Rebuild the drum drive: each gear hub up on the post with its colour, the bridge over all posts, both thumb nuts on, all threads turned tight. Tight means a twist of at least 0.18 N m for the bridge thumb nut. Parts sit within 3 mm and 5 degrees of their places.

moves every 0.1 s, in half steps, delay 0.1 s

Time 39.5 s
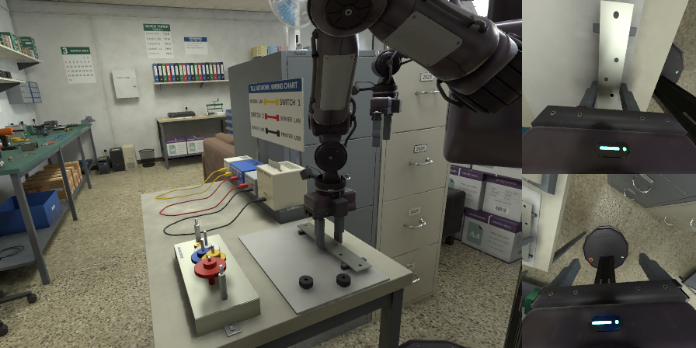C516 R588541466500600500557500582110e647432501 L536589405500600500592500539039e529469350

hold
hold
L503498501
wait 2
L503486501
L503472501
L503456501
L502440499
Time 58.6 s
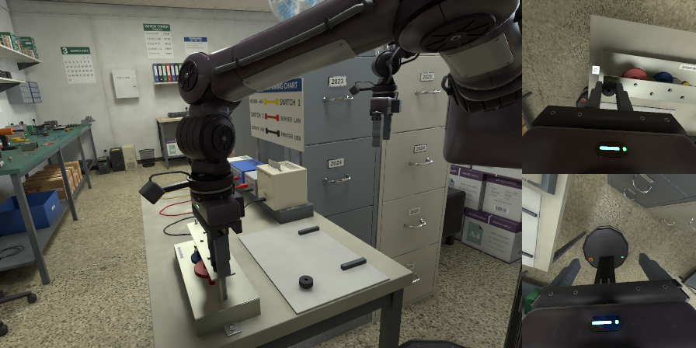C516 R588541466500600500557500582110e647432501 L480569355500600500466500594024e544479322

L506498499500618500500e498468516
L506498499500618500500
L506498499500618500500
L506498499500618500500
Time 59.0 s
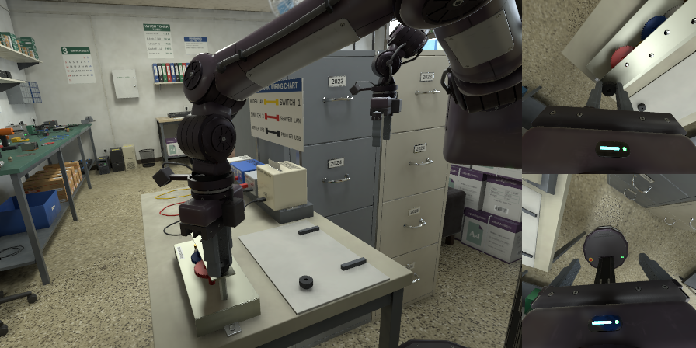C516 R588541466500600500557500582110e647432501 L480569355500600500542500591024e544473325

L506498498500618500500
L506498498500620500500e497462528
L506498498500618500500
L506498498500618500500
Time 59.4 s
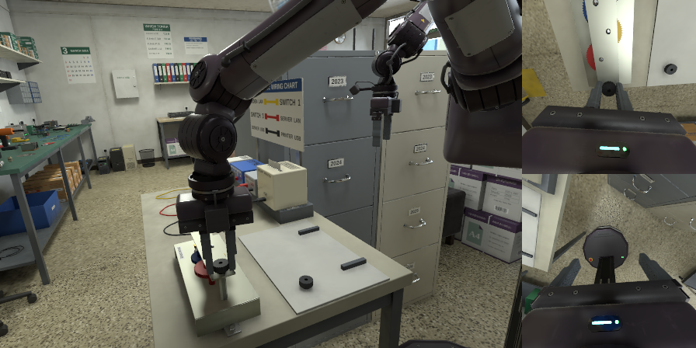C516 R588541466500600500557500582110e647432501 L481569355500600500599500512024e544466329

L506498498500618500500
L505498496498618501500
L503498497498618501500e495466544
L503498497498618501500
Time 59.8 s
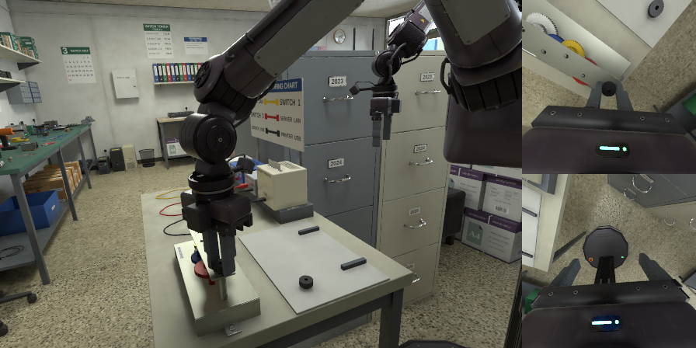C516 R588541466500600500557500582110e647432501 L481569355500600501572500430024e544459335

L504498498498620501500
L504498498498618501500
L504498498500618500500e496490521
L502498499501618502500e497502499
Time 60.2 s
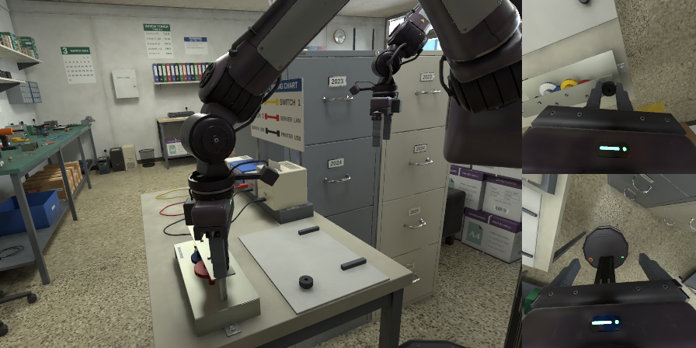C516 R588541466500600500557500582110e647432501 L481569355500600500489500401024e543452344

L502498499501616502500e497504497
L502498499501616502500e496504502
L503498501500610500512e497504499
L503498501500568500500
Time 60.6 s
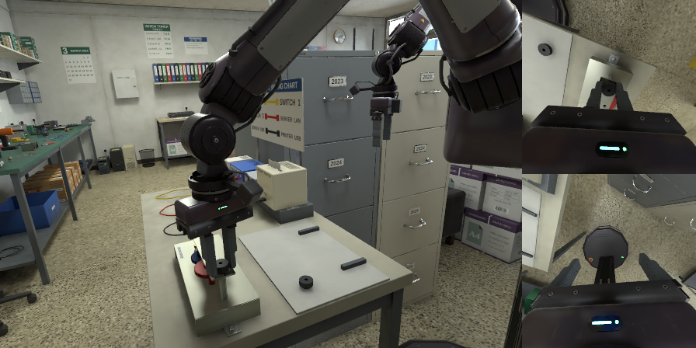C516 R588541465500600500557500582110e647432501 L481569355500600500422500437024e543452344

Le497508493
hold
hold
hold
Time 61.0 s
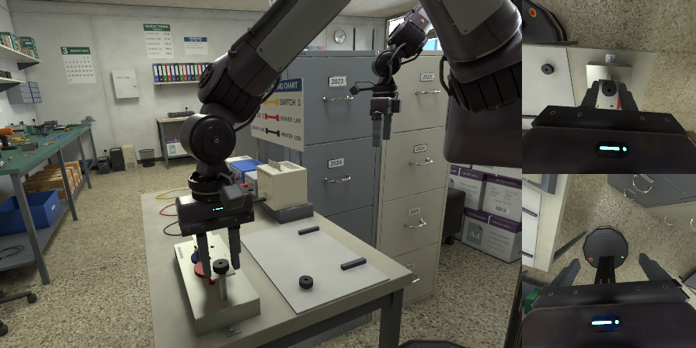C516 R588541466500600500557500582110e647432501 L481569355500600500407500463036e543453343

L503498501500492500500
L504498500500452500500e499520477
L504498498500406500500
L502498499500386500500
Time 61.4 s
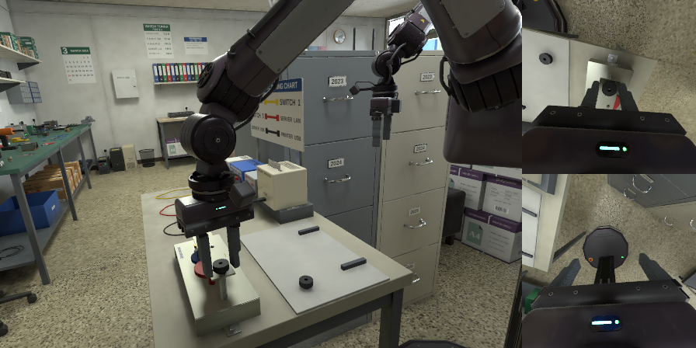C516 R588541466500600500557500582110e647432501 L481569355500600500414500449036e544455340

L503498501498384501500
L503498501498384501500
L503498501500384500500
L504498500500384500500
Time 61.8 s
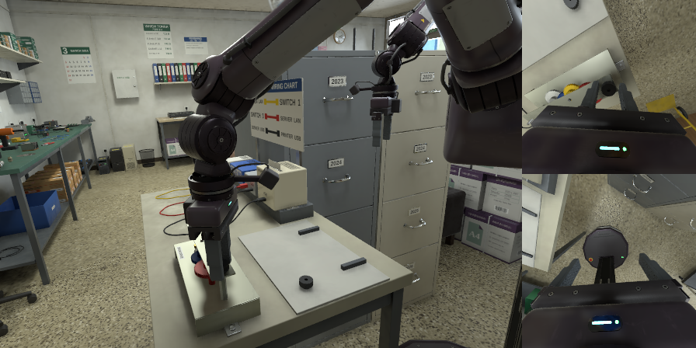C516 R588541466500600500557500582110e647432501 L481569355500600500497500400036e544462332

L504498498500384500500
L502498499500382500500
L503498501500382500500e496522491
L504498500500384500500
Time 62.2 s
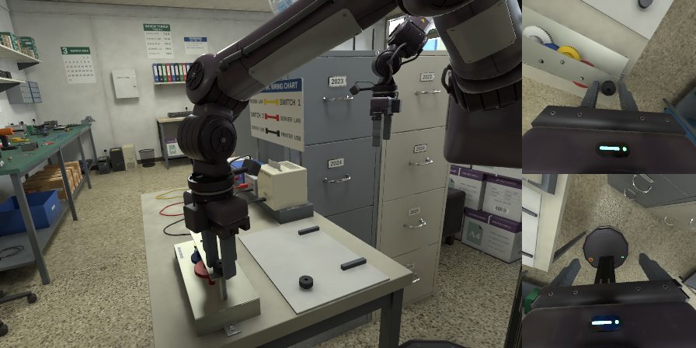C516 R588541465500600500557500582110e647432501 L481569355500600501576500435036e544470326

L503496501498384501500
L504498500499384498500
L504498500500382500500e496518495
L504498500500382500500e497500503
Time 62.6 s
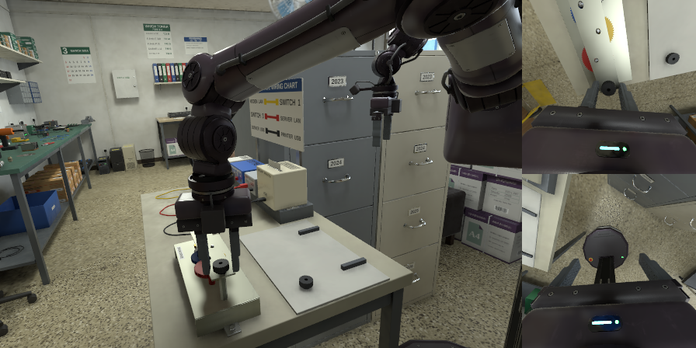C516 R588541466500600500557500582110e647432501 L481569355500600500598500519036e544475324

L504498500500384500500e497498503
L504496500500384500500e496496506
L504498500500384500500e499496503
L504498500500384500500e497498503
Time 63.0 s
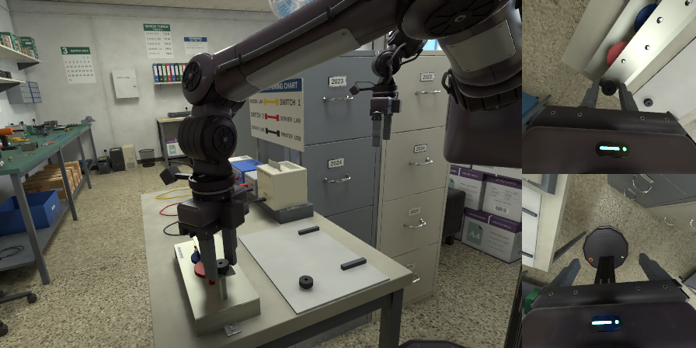C516 R588541466500600500557500582110e647432501 L481569355500600500546500589036e544476323

L502498499500384500500
L502498499500382500500
L504498500500390500464
L504498500500434500500
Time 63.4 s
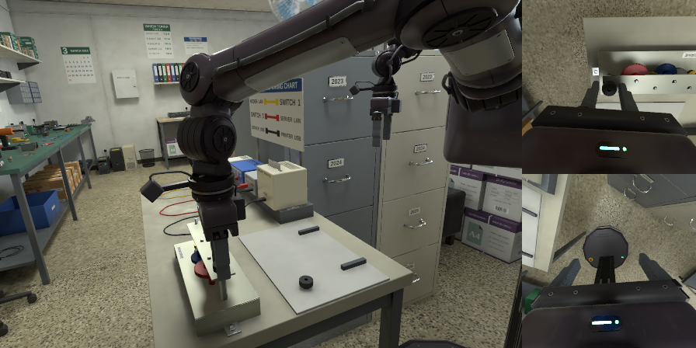C516 R588541466500600500557500582110e647432501 L481569355500600500470500595036e544478322

L504496500500478500500
hold
hold
L504498498
